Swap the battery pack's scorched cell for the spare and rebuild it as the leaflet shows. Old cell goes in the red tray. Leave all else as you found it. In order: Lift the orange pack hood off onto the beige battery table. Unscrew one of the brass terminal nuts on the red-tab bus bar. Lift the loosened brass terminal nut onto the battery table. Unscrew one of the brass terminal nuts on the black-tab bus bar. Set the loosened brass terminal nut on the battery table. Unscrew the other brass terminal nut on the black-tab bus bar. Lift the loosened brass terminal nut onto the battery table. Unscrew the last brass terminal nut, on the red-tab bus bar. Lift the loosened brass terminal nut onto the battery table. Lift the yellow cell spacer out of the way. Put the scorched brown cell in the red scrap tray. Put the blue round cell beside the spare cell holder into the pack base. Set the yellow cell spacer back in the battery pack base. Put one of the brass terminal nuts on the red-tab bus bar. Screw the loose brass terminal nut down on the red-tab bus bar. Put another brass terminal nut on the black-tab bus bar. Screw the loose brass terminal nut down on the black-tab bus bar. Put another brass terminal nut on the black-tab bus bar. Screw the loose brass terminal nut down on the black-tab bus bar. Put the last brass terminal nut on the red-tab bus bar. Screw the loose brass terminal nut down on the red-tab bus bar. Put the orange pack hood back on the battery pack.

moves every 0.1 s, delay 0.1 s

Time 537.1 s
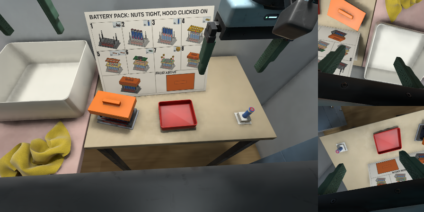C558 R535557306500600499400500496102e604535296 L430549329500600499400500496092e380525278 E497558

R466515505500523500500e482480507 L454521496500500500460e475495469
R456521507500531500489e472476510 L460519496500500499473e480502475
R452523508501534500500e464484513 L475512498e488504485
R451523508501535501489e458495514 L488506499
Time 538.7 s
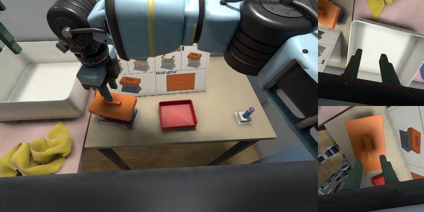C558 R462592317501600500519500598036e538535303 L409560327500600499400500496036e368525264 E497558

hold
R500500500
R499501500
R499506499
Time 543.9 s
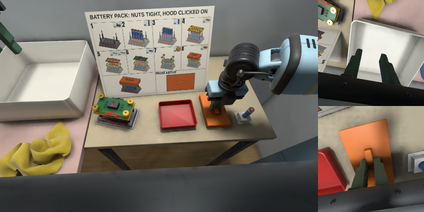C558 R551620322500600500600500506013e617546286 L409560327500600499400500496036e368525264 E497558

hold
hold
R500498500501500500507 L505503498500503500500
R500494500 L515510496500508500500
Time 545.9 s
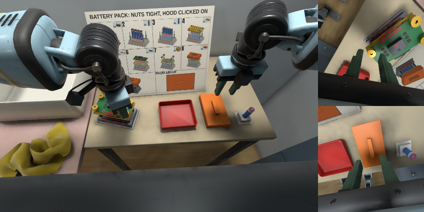C558 R551597322500600500600499506036e618536285 L472600308500600500457500591032e396539292 E497558

hold
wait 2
L501503501
L502507503
L502511503
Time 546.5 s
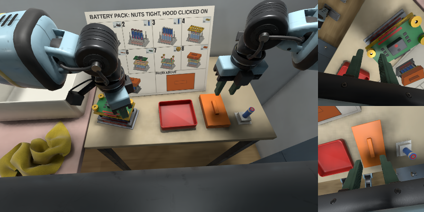C558 R551597322500600500600500506036e618536285 L472601308500600500457500590032e396539292 E497558

L502513502
L502511501
L501507501500500500478
L500504500
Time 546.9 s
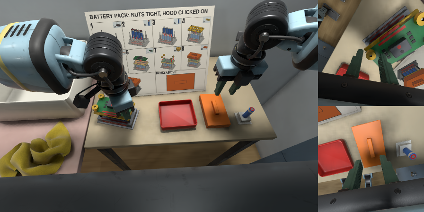C558 R551597322500600500600499506036e618536285 L473605309500600500457500590032e398542292 E497558

hold
hold
L499500500500496500500
L499500500500476500500
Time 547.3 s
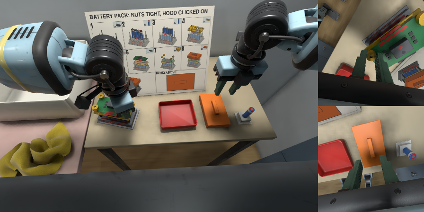C558 R551597322500600500600500506036e618536285 L473606309500600500457500590019e398543292 E497558

L499500500500454500500
L499500500500444500500e499500500
L499501500500443499500
L500501500500443499500
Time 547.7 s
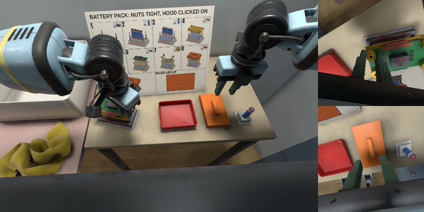C558 R551597322500600500600500506036e618535285 L473606309500600500415500553019e398543292 E497558

L500501500500443500500
L500501500500443500500e500501500
L500501500500442500500
L500501500500442500500
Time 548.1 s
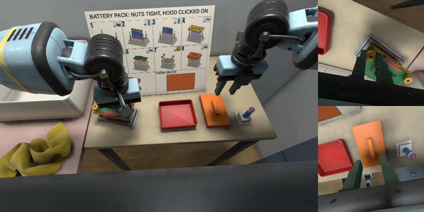C558 R551596322500600500600500506036e619535285 L473606309500600500404500471019e398544292 E497558

L500501500501443499500
L500501500501443499500
L500501500500442499500e501500500
L501501500500442499500
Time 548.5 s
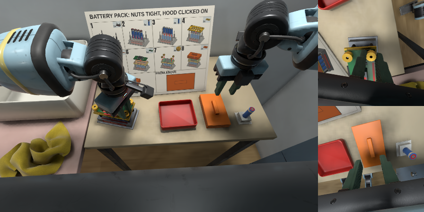C558 R551596322500600500600500506036e618535285 L473606309500600500460500408019e397546292 E497558

L501501500500443500500
L501501501500443500500
L501501501501443499500
L500501501501443499500
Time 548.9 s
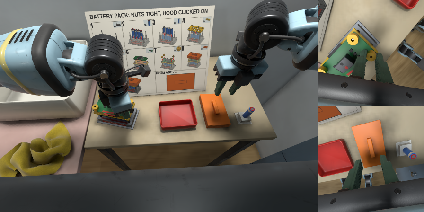C558 R551596322500600500600499506036e618536285 L473606309500600499545500411019e398547292 E497558

L500501501501443499500e499503499
L500501501500443500500
L500501501500442500500
L500501501500442500500
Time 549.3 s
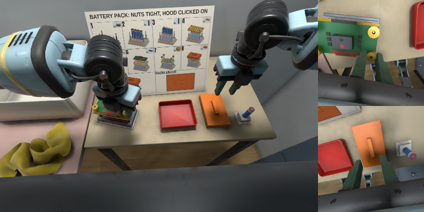C558 R551597322500600500600500506036e618536285 L473606309500600500597500475019e397549292 E497558

L500501501501443500500e500503500
L500501501501443499500
L499501501501443499500
L499501501500442500500
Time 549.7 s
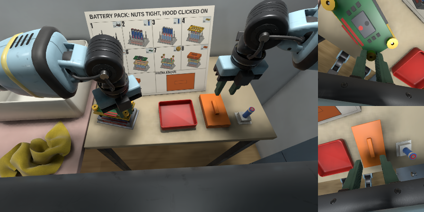C558 R551596322500600500600500506036e618536285 L473606309500600500582500558019e397551292 E497558

L499501501500446500500e501502500
L499501501500467500500
L499501501500488500500
hold
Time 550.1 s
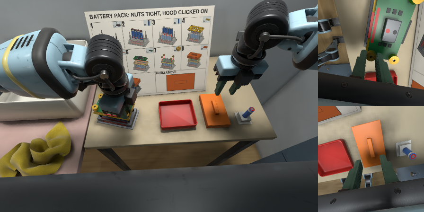C558 R551596322500600500600500506036e618535285 L473606309500600500524500597019e397552291 E497558

hold
L500500500500500500500
hold
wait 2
L499501500500524500515
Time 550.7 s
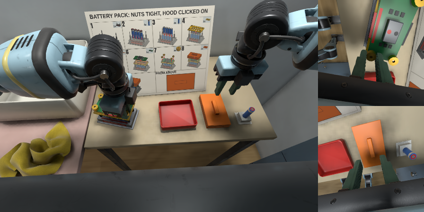C558 R551596322500600500600500506036e618535285 L473606309500600500521500598019e398552291 E497558

L499501501500547500510
L499501501500555501500
L500500500500556501500e500493501
L501499500500557500500
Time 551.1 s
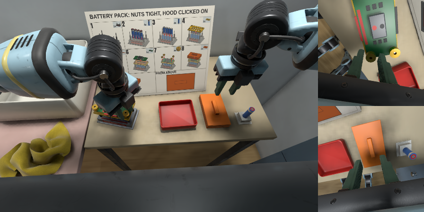C558 R551596322500600500600499506036e618536285 L473606309500600500569500572029e397552291 E497558

L500499500500558500500
L500500500500558500500
L500500500500557500500
L500500500500557501500e500493501
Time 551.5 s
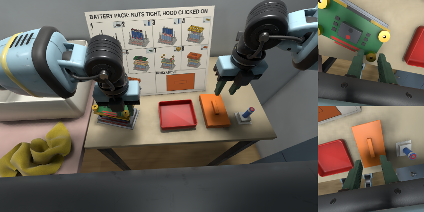C558 R551597322500600500600499506036e618536285 L473606309500600500600500494029e397550292 E497558

L500500500500557501500
L500500500500557500500
L500500500500557500500
L500500500500557500500
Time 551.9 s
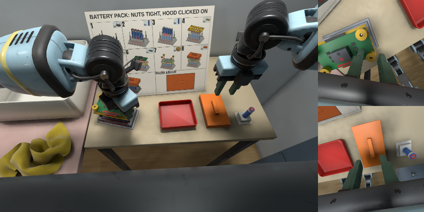C558 R551597322500600500600500506036e618536285 L473606309500600500560500420029e397548292 E497558

L500500500500558501500e501494501
L500500500500558501500
L501500500499557500500
L500500500499557500500
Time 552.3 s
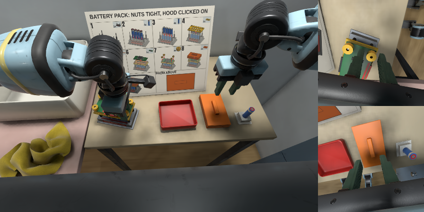C558 R551597322500600500600500506036e618536285 L473606309500600500478500402029e397546292 E497558

L500499500500557500500e499495500
L500500500500557500500
L500500500500557501500
L500500500500558501500
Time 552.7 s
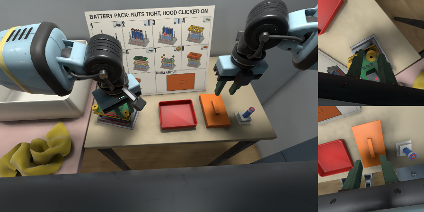C558 R551596322500600500600500506036e618535285 L473606309500600500412500453029e397544292 E497558

L500500500500558500500e500495500
L500500500500557500500
L500500500500557501500
L500500500500557501500
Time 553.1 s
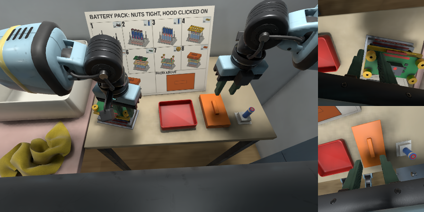C558 R551597322500600500600500506036e618536285 L473606309500600500407500537029e397543292 E497558

L500500500500554500484
L499500500500534500500
L499500500500508500500
L500500500500479500500e502497501
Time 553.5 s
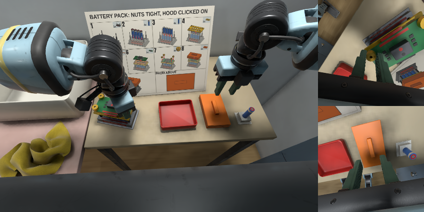C558 R551597322500600500600500506036e618536285 L473606309500600500455500589019e397543292 E497558

R500500500 L500500500500456500500
L500500500500445500492
L500500500500443500500
L500500500500443500500
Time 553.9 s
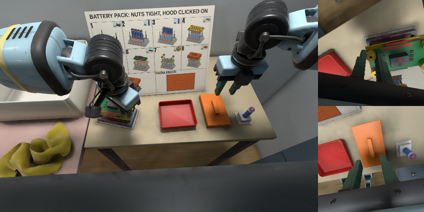C558 R551596322500600500600500506036e618535285 L473606309500600500415500553019e398543292 E497558

L500500500500443499500e498501499
L500500500500443499500
L500500500500443499500
L500500500500443500500
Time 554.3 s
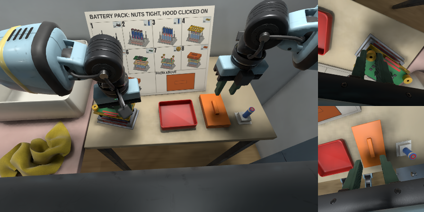C558 R551597322500600500600500506036e618536285 L473606309500600500404500471019e398544292 E497558

L500500500500442500500e500501500
L500500500501442499500
L500500500501443499500
L500500500500443499500
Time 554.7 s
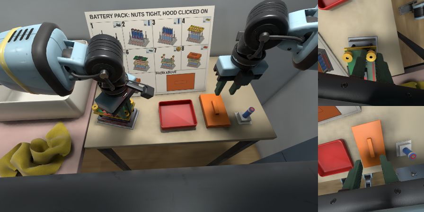C558 R551597322500600500600500506036e618536285 L473606309500600500460500408019e397545292 E497558

L500501500500443500500e500502500
L500501500500443500500
L500501500500443500500
L500501501500443500500
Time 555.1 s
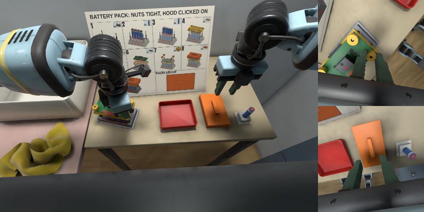C558 R551597322500600500600500506036e618536285 L473606309500600500544500410019e397547292 E497558

L500501501501443500500
L500501501501443499500e500502500
L500501501501443499500
L500501501500443500500
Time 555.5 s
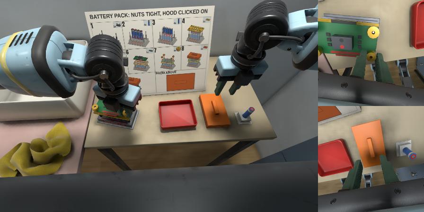C558 R551596322500600500600500506036e618536285 L473606309500600500597500474019e397549292 E497558

L500501501500443500500
L500501501500443500500e499504499
L500501501500443500500
L499501501501443500500
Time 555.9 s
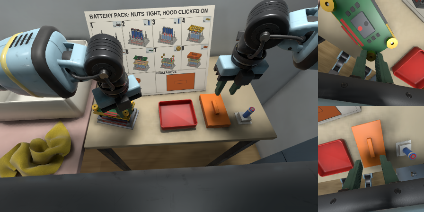C558 R551596322500600500600500506036e618535285 L473606309500600500583500556019e397550292 E497558

L499501501501445499500e499504499
L499501501500464499500
L499501501500486500500
hold
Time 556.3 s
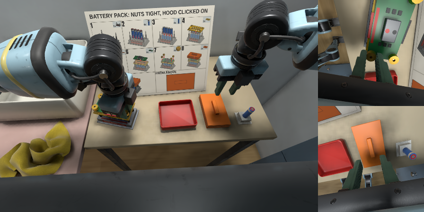C558 R551596322500600500600500506036e618535285 L473606309501600500524500597019e397552291 E497558

hold
L499501500500525501514
L499501500500549501510
L500500501500557500500
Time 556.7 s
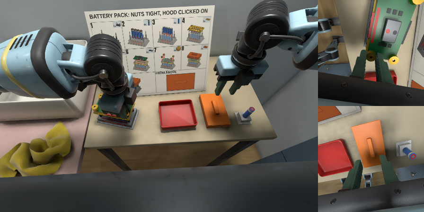C558 R551596322500600500600500506036e618535285 L473606309500600500535500594024e397552291 E497558

L500499500500557500500e501492501
L500500500500557501500
L500500500500558500500
L500500500500558500500
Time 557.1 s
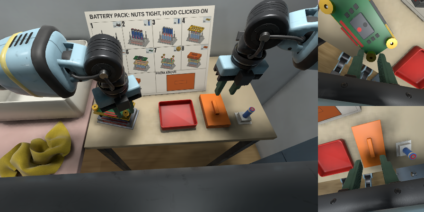C558 R551596322500600500600500506036e618535285 L473606309500600500594500535029e397550292 E497558

L500500500500557500500
L500500500500557500500e501493501
L500500500500557501500
L500500500500558501500
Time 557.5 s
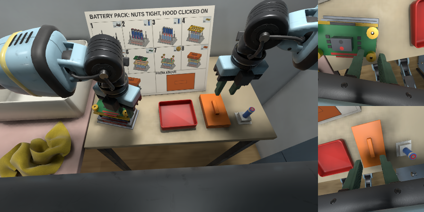C558 R551596322500600500600499506036e618536285 L473606309500600500587500451029e397548292 E497558

L500500500500558500500
L500500500500557500500
L500500500500557500500e500495500
L500500500500557500500
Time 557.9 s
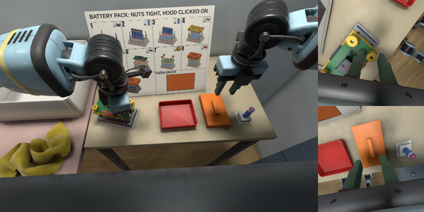C558 R551596322500600500600500506036e618535285 L473606309500600500519500402029e397547292 E497558

L500500500500557501500
L500500500500557501500
L500499500500557500500
L500500500499557500500e499496500
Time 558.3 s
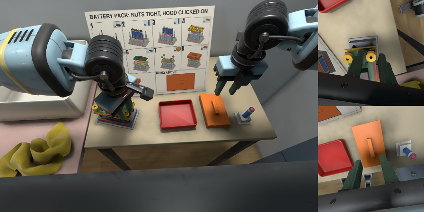C558 R551597322500600500600499506036e618536285 L473606309500600500438500422029e397545292 E497558

L500500500499558501500
L500500500500558501500
L500500500500557500500
L500500500500557500500e500495500
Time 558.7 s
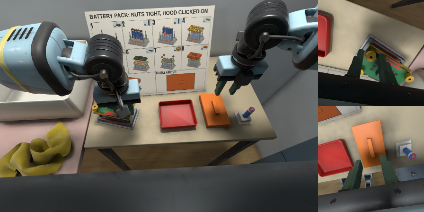C558 R551597322500600500600500506036e618536285 L473606309500600500400500497029e397544292 E497558

L500500500500557501500
L500500500500558501500
L500500500500554500484
L500500500500532500500
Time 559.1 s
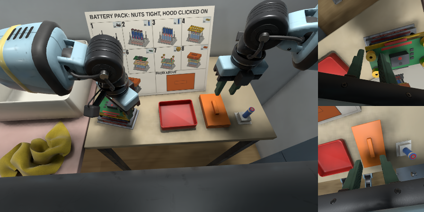C558 R551597322500600500600500506036e618536285 L473606309500600500433500574029e398543292 E497558

L500500500500505500500
L500500500500476500500e502498501
L500500500500454500500
L500500500500444500492
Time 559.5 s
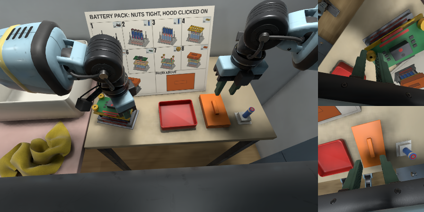C558 R551597322500600500600500506036e618536285 L473606309500600500442500582019e398542292 E497558

L500500500500443500500
L500500500500443499500e498501499
L500500500500443499500
L500500500500443499500
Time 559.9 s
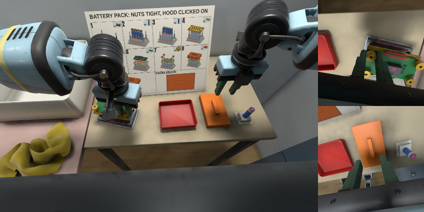C558 R551596322500600500600500506036e618535285 L473606309500600500401500511019e398543292 E497558

L500501500500443500500
L500501500500443500500
L500501500501443499500e498501499
L500501500501443499500
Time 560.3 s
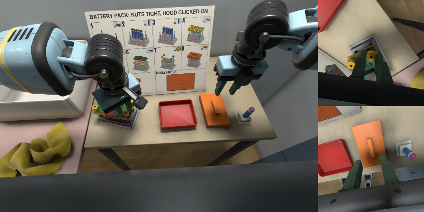C558 R551597322500600500600499506036e618536285 L473606309500600500427499432019e398545292 E497558

L500501500500442499500
L500501500500442500500
L500501500500443500500e500502500
L500501500500443499500
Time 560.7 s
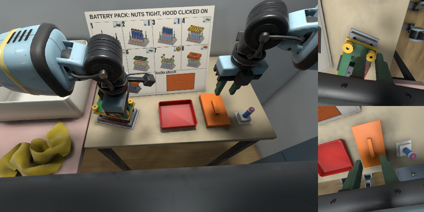C558 R551597322500600500600500506036e618536285 L473606309500600500504500400019e397546292 E497558

L500501500500443499500
L500501500500443500500
L500501501500443500500e500502500
L500501501500443500500
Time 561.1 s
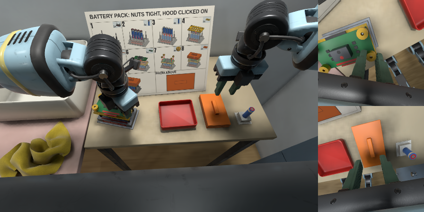C558 R551597322500600500600500506036e618536285 L473606309500600500578500438019e397548292 E497558

L500501501500443500500
L500501501501443500500
L500501501501443500500
L500501501500443499500e499502499
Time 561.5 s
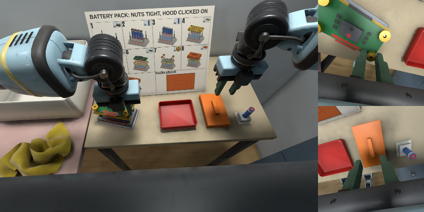C558 R551597322500600500600500506036e618536285 L473606309500600500598500519019e397550292 E497558

L500501501500443499500
L500501501501443500500
L499501501501446500500
L499501501500466500500
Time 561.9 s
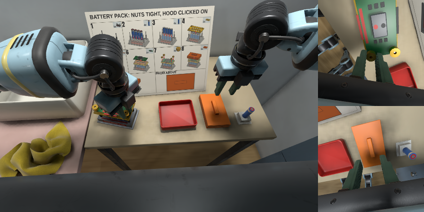C558 R551597322500600500600500506036e618536285 L473606309500600500550500587019e398551292 E497558

L499501500500488500500
hold
hold
L500501500500524500514
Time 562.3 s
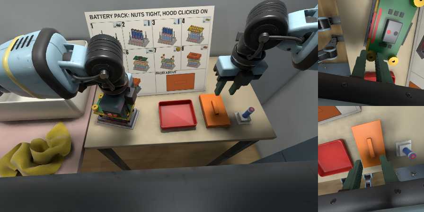C558 R551597322500600500600500506036e618536285 L473606309500600500522500598019e397552291 E497558

L500501500500548500510e499494501
L500500501500557500500
L500499501500558501500
L500500500500558501500
